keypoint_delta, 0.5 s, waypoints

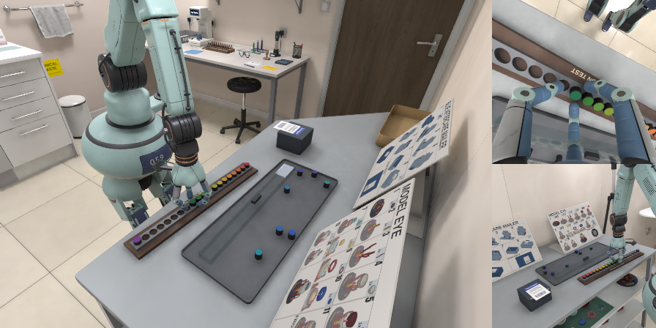R -149 568 598, -1 100 1, 64 0 77, 37, tips 0 -26 147, 23 13 146, -23 13 146. Base. Camera 604, 1 58 81, 100 -2 0

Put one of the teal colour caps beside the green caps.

R540452510504501504498501497t500499500i500500500m500500500 B500500500
